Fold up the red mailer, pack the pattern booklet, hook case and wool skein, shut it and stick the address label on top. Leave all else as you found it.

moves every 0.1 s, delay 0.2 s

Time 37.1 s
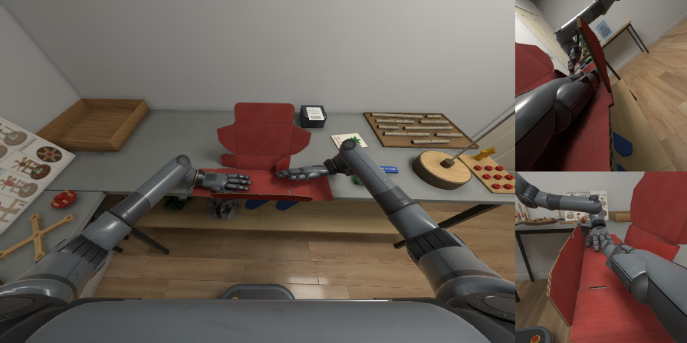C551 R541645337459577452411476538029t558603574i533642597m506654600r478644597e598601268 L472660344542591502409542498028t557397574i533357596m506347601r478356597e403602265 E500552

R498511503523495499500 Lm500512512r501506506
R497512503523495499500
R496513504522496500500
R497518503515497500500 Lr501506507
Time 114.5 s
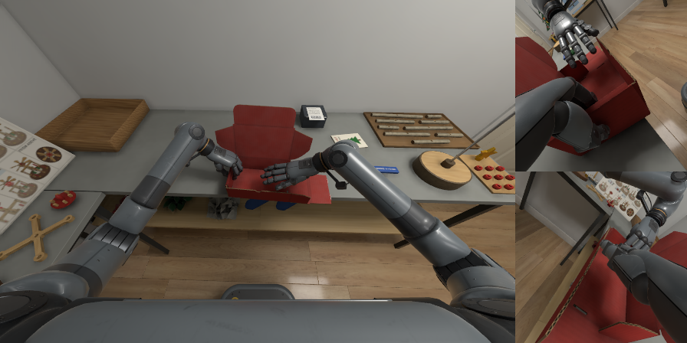C552 R530632334486599509401485507029t559603574i533643596m506653601r478644597e606599256 L474636348507600498400507505003t517458621i525438624m506437622r486436621e415606273 E500552

R495502496502499501500 L501500494500497500500t503475488m500506498r500505498
hold
hold
hold
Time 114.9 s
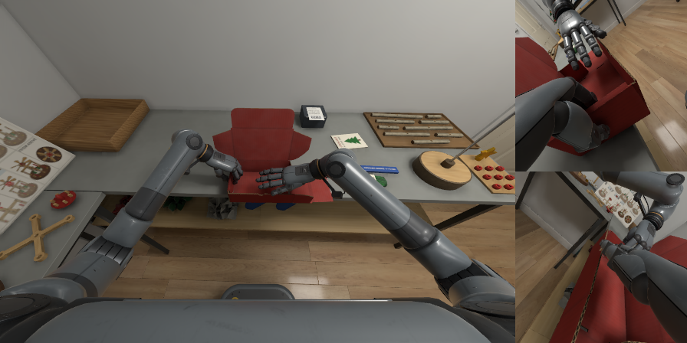C551 R526634332482597514402481505029t559603574i533643596m506653601r478644597e606601253 L475636343508600499400508498003t517458621i525438624m506437622r486436620e413608267 E500552

hold
R500500499 L500500499
L500500498
L499499497
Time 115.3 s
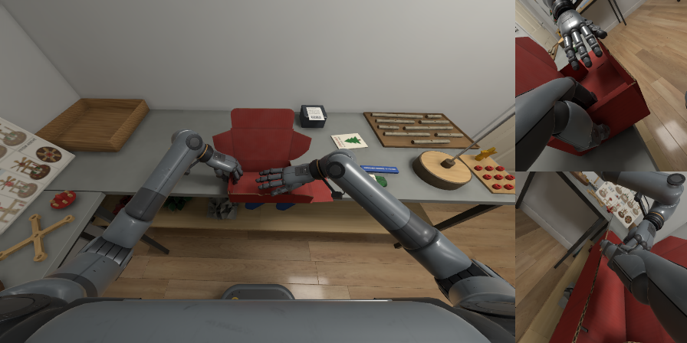C552 R526634332482597514402481505029t559603574i533643596m506653601r478644597e606601252 L475636343508600499400507498003t517458622i525438624m506437622r486436620e413608267 E500552

hold
hold
R495498500503499504500 L500501500
R488495499506497508500 L500503500t502480491i500511496r500503499
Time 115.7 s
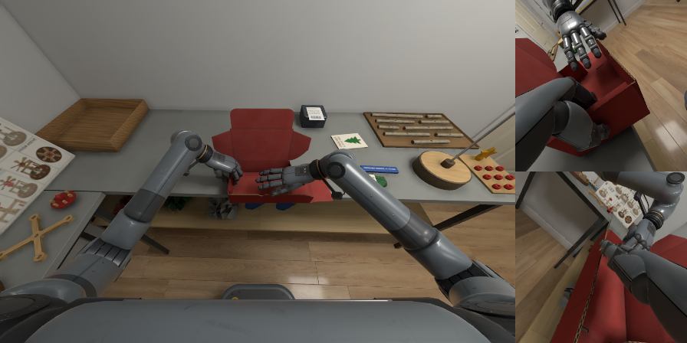C552 R526634332482597514402481505029t559603574i533643596m506653601r478644597e606601252 L475635342507600499400507498003t517458622i525438624m506437622r486437620e413608266 E500552

R475495497510496510500 L500503499t501483493i500509497m500505498
R462497496514496511500 L500502499t501485494i500508498m500504499
R452502494515497509500 Lt501486494i500507498r500502499
R448506494515498505500 L500502500t501487495i500506498m500503499
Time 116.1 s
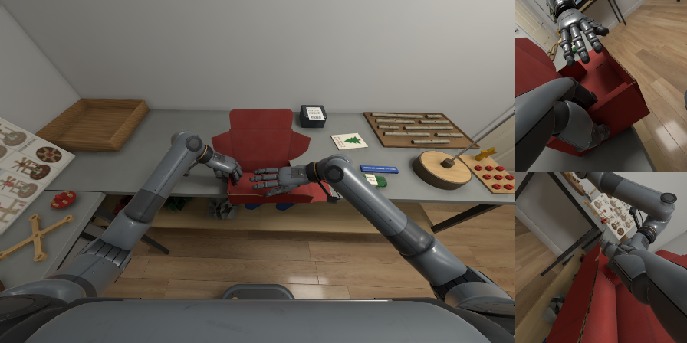C552 R517632331469592524405469497029t559603574i533643596m506653601r478644597e604604250 L474636342508600499400508498004t517458622i525438624m506437622r486437620e413609266 E500552

R447507494515499504500e472521496 Lt501488495i500506498
R447507493514499504500e469521495 Lt500489496
R449508494513499504500e469518496 Li500506499r500502500
R453509496512499504500e469515497 Lt500490496i500506499
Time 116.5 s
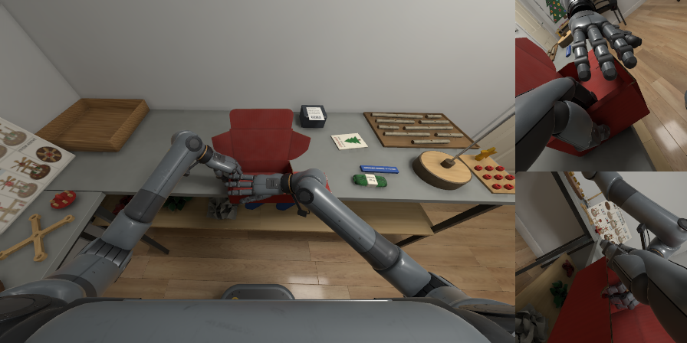C551 R495634330461581543408463487029t559603574i533643596m506653601r478644597e594612248 L475636342508600499400508498004t517458622i525438624m506437622r486436620e413609266 E500552

R462512501508499502500 Li500506499
R471514506504500501500 Lt500489496i500507498
R482512508 Li500507498
R490509505 Li500506498
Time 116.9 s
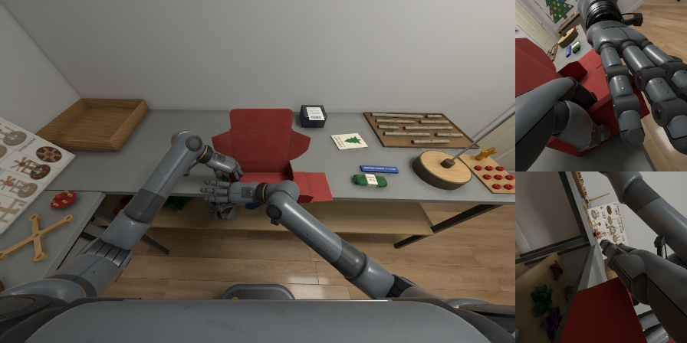C551 R476638330457573554410461481029t559603574i533643596m506653601r478644597e581619248 L475636342508600499400508498004t517458622i525438625m506437622r486436620e413609266 E500552

R496504503
hold
hold
R500501500
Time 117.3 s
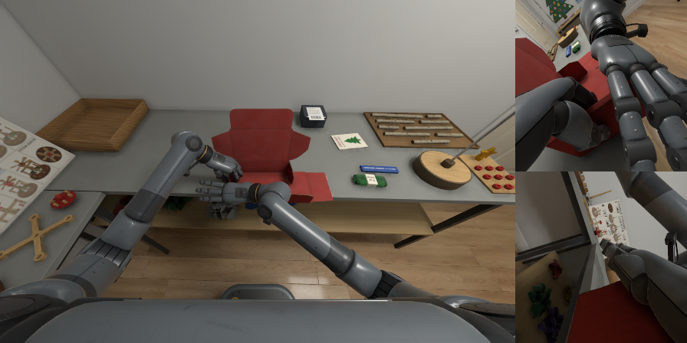C551 R472641332457572554410461481029t559603574i533643596m506653601r478644597e576620250 L475636342508600499400508498004t517458622i525438624m506437622r486437620e413609266 E500552

hold
R500501500
R500502500
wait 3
R500502501
R500504503
R500507504
R500509505
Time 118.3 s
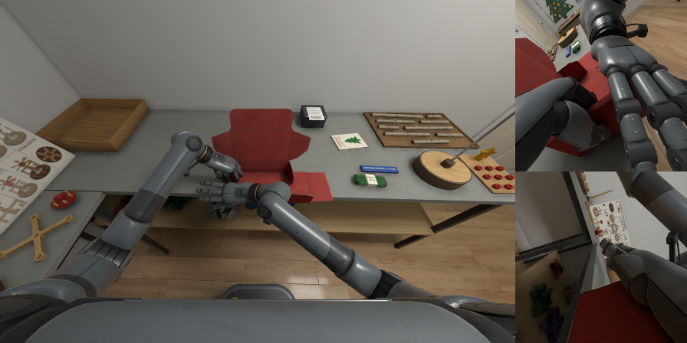C551 R472641332458573554410462481029t559603574i533643596m506653601r478644597e576620250 L475636342508600499400508498004t517458622i525438624m506437622r486437620e413609266 E500552

R500511504498499502500
R500512503495499502500
R501513502491499502500 Lt500490496i500506498r500503499
R501515500487499503500
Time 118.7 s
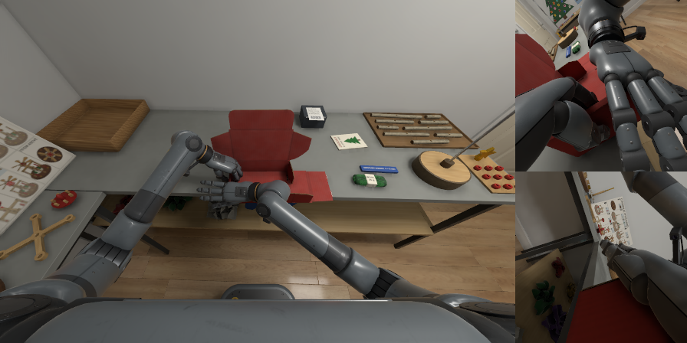C551 R472643334460575553409463482029t559603574i533643596m506653601r478644597e575620252 L475636343508600500400508498004t517459622i525438624m506437622r486437620e413609267 E500552

R501516498483500503500
R501517497481500502500
R501517497481500502500
R501517497481500502500
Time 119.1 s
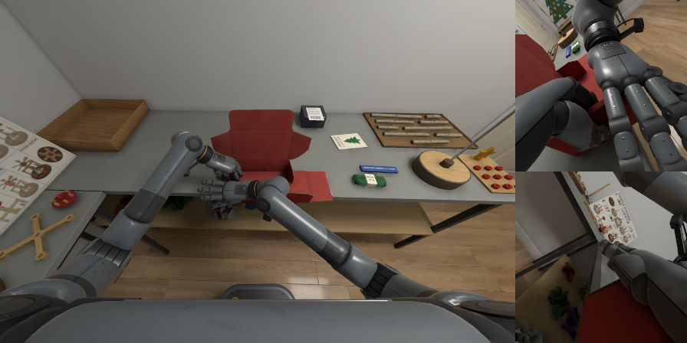C551 R472644331462584538408462491029t559603574i533643596m506653601r478644597e574619255 L474636343507600500400507498004t517459622i525438624m506437622r486437620e413609267 E500552

R502516497480500501500
R502516497479500501500
R502516497479500501500
R503516497479500500500
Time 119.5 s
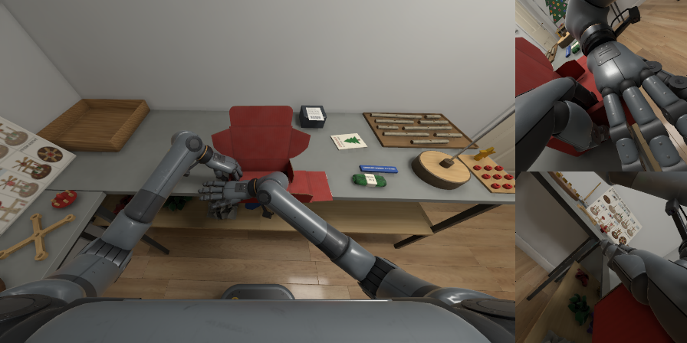C551 R472645327462591516408462502029t559603574i533643596m506653601r478644597e574618258 L474636343507600500400507498005t517458622i525438624m506437623r486437620e413609267 E500552

R504517496478500499500
R503518494477500499500
R502518494478500498500
R503520495481500498500 Lt502490497m500504498r500503499
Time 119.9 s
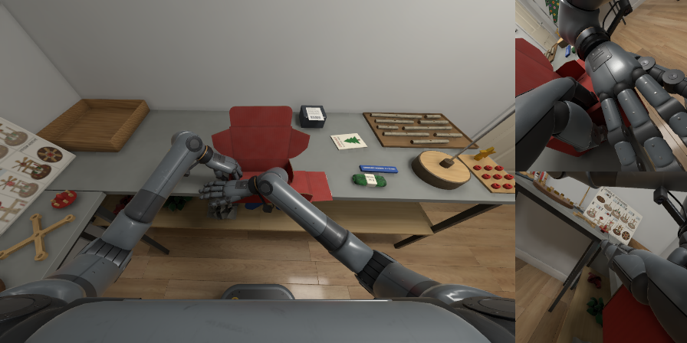C551 R472645324462592494408463511029t559603574i533643596m506653601r478644597e573617262 L474636343507600499400507498005t516459622i525438624m506437623r486437620e413609267 E500552

R503522496484500498500
R502522498
hold
Rr500500501
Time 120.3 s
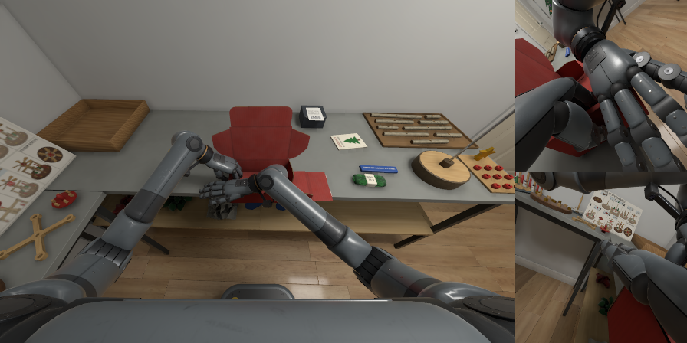C551 R472643322463591483408465516029t559603574i533643596m506653601r478644597e572617264 L474636343507600499400507498005t516459622i525438624m506437623r486437620e413609267 E500552

hold
hold
R505513498 Lt504481492i500511497m500506497r500504498
R510503497r500501499 Lt505475488i499515495m500508496r500505498
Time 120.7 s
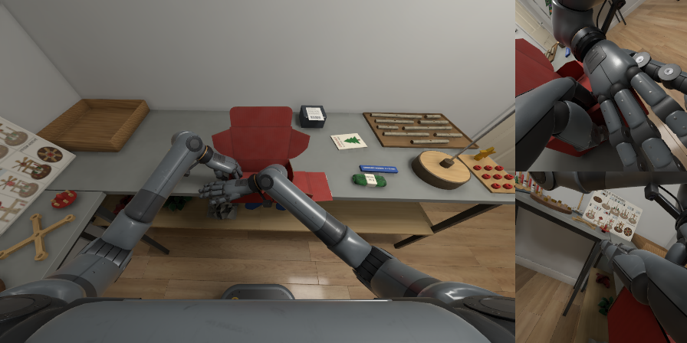C551 R472643322463591483408465516029t559603574i533643596m506653601r478644598e572617264 L474636343507600499400507498005t516459622i525438624m506437622r486437620e413609267 E500552

R523492501492500499500 Lr500505498
R538482504495500499500r500501499 Li499516494m500509496r500505498
R548482505499501499500 Lt504477489i499517494
R551488507501501498500r500500499 L499500499500501500500r500503499
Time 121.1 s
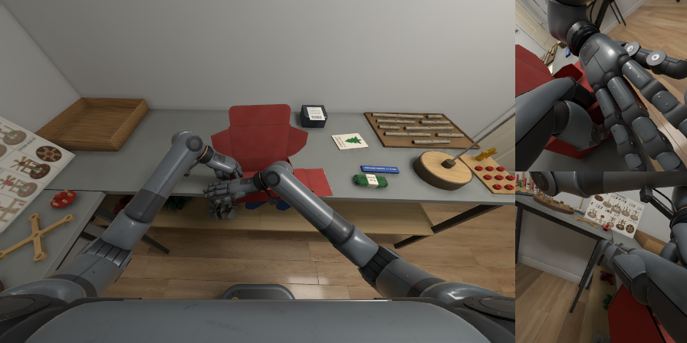C552 R480640320466591478406469517029t559603574i533643596m506653601r478645596e576616262 L475636342508600499400508498003t517457622i525437625m506437622r486438620e414609266 E500552

R553491509502500497500r500501499 L498500499500502500500
R554492510503500496500r500499501 L498500500500503500500
R555494512503502497500r500499501e524490489 L498500499501503500500
R554494514503503498500r500501498e520491489 L499500497501503500500
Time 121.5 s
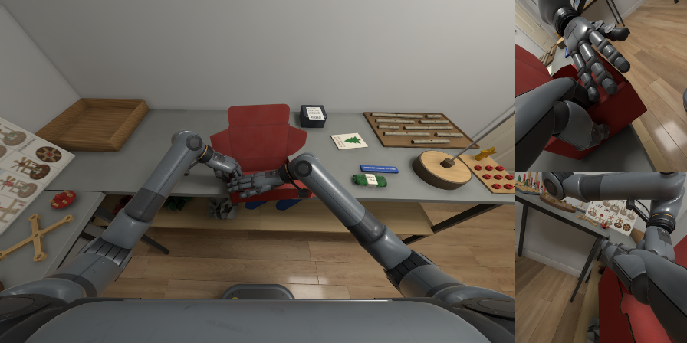C551 R502635323469593481405472515029t559603574i533643596m506653601r478645597e588612259 L475636342507600498400507500003t517457622i525437625m506437622r486438620e413608267 E500552

R553496513503502498500r500499500
R550498515503502498500
R539499514502502499500 L500501500500501500500
R526500510502501499500r500501500
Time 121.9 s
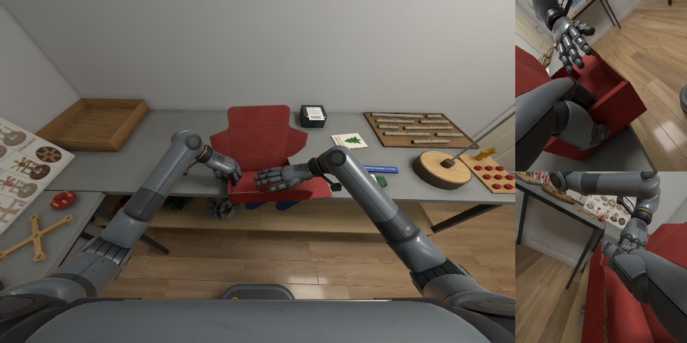C551 R526632329472595488405474516029t559603574i533643596m506653601r478644597e598607255 L474636342507600498400507503003t517457622i525437625m506438622r486439619e413608267 E500552

R513500504r500501500
L499500500
hold
hold
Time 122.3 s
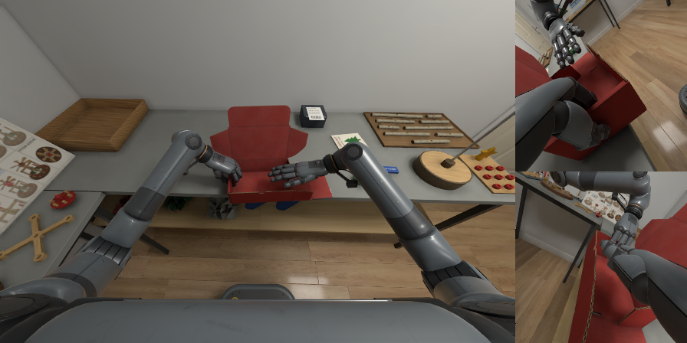C552 R536632332473596490405475517029t559603574i533643596m506653601r478645597e602605253 L474636342507600498400507503003t517457622i525437625m506438622r486439619e413608267 E500552

hold
hold
R501497501502500500500
R503494501504501500500
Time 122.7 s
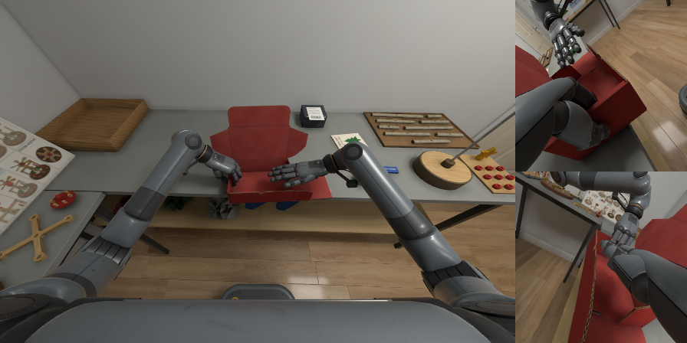C552 R536632332473596490405475517029t559603574i533643596m506653601r478645597e602605253 L474636342507600498400507503003t517457622i525437625m506438622r486439619e413608267 E500552

R505491501506501499500 L500500501500502500500
R506488501507501499500 L500500501501503500500
R510488503507501499500 L500500501501504500500
R514490505506500500500 L500500502500505500500
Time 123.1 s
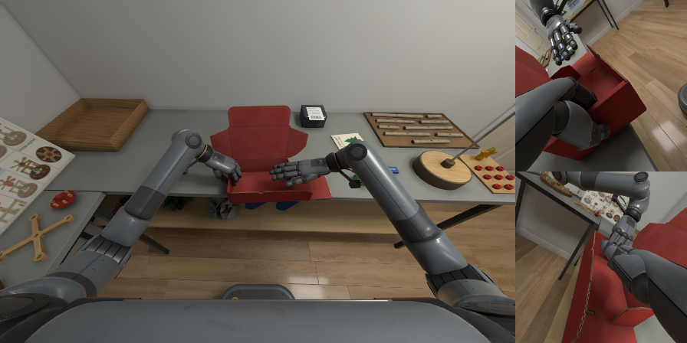C552 R537629333474596497405475516029t559603574i533643596m506653601r478645597e603604252 L474636342507600498400507505003t517457622i525437625m506438622r486439619e413608268 E500552

R518494507 L500500503500506500500
R521497508 L500500503500505500500
R519498508500499499500 L500500502500504500500
R514499506 L500500501500503500500
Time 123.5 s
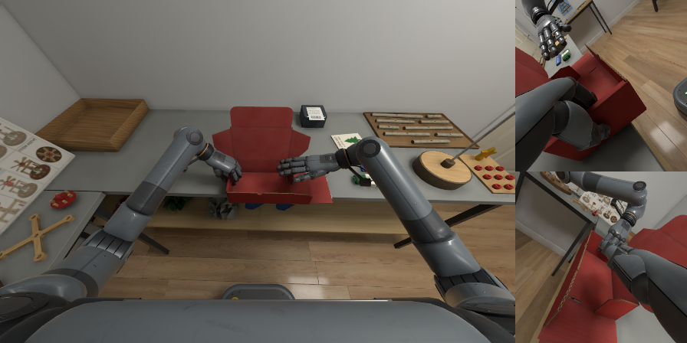C552 R544625336474596504405474515029t559603574i533643596m506653601r478645597e605603250 L474636343507600498401507513003t517457622i525437625m506438622r486439619e413606270 E500552

R507499503 Lt503477489m500509495
hold
R500500500
hold
